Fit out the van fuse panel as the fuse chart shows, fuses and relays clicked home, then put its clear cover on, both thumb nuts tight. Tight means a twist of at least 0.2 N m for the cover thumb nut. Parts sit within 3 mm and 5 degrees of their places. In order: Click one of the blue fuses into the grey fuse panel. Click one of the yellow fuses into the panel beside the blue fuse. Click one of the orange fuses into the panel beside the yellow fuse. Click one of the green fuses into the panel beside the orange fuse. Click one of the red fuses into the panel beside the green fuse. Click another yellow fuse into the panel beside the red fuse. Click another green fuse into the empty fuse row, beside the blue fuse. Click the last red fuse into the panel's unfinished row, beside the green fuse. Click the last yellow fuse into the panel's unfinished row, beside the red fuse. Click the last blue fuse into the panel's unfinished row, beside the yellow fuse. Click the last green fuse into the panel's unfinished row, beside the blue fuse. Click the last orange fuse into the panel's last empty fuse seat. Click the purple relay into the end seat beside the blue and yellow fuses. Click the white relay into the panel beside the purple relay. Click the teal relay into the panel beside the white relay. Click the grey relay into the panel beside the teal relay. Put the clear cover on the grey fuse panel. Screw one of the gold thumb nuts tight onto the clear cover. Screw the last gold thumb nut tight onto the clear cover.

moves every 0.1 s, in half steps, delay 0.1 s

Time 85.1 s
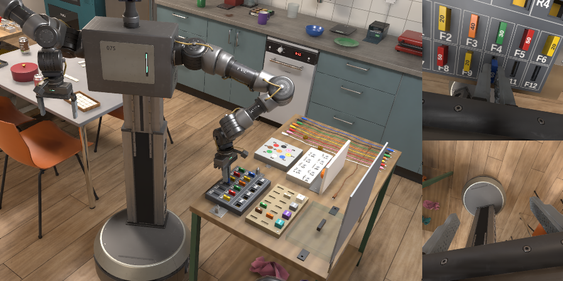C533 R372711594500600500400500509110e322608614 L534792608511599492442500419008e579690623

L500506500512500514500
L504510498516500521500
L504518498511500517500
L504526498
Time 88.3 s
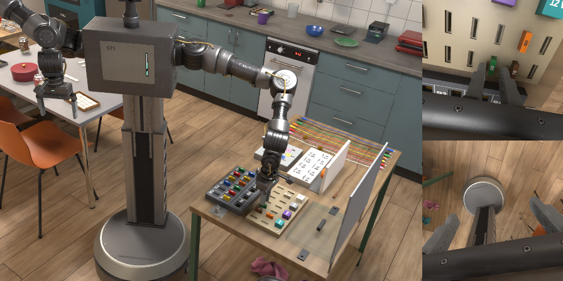C533 R372711594500600500400500509110e322608614 L570791576500600500442500419022e580683624

L498500501
hold
L497502499
hold
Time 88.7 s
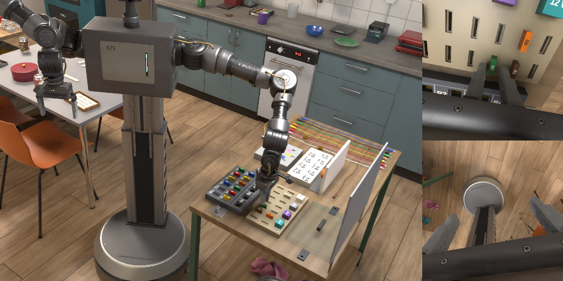C533 R372711594500600500400500509110e322608614 L570791577500600500442500419022e580683624

hold
hold
L501512502
L501524502
L501530502
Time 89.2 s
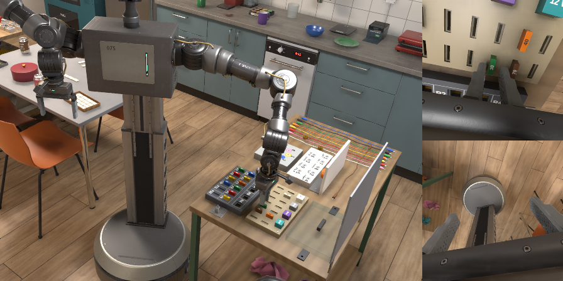C533 R372711594500600500400500509110e322608614 L570791577500600500442500419022e580683624

L501524502
hold
hold
hold
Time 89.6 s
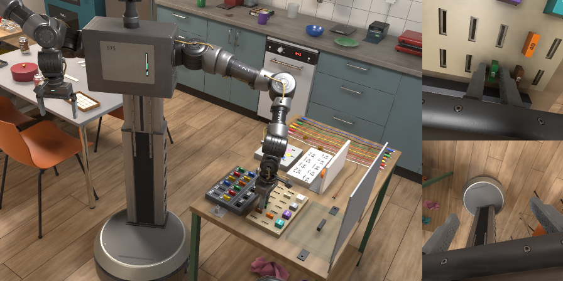C533 R372711594500600500400500509110e322608614 L570796577500600500442500419022e579686622

L499500498500500500478
hold
hold
hold
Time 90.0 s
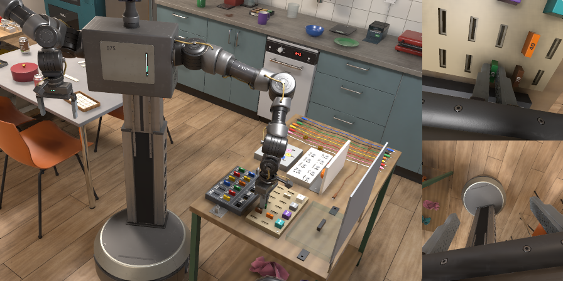C533 R372711594500600500400500509110e322608614 L570796577500600500442500419008e579686622

L500484500
L500454500
L483434511
L454434529498500496500
